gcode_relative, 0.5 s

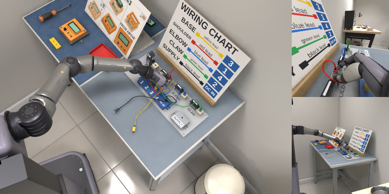R 174 -765 59, 17 -72 -67, -97 -23 0, 3, tips 12 28 105, 14 49 105, 6 37 56, -9 35 50. Base. Camera -394 -377 1286, 38 -18 -91, -38 -93 2

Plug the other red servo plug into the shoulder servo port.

G91 G1 X0.3 Y-0.5 Z-8.1 A0.1 B0.5 C0.0 S0.0
M100 (thumb) 0.0 1.0 -0.7
M100 (index) 0.2 -0.9 -0.1
